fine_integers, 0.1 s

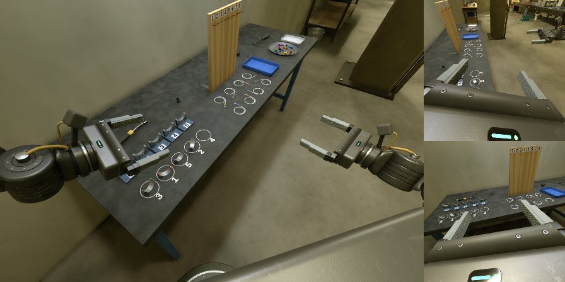R 410 -421 263, 88 46 -11, 47 -87 14, 110. L 442 43 345, 45 -85 -28, -89 -40 -20, 110. Camera 125 -21 669, 62 -17 -76, -26 -96 0
41046,-42128,26341,-20762,-6650,-19312,11000,44236,4322,34472,17356,-13135,14722,11000

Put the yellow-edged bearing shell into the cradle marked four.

36268,-46207,26348,-21530,-5648,-19876,11000,44439,-388,34524,16389,-13836,14131,11000
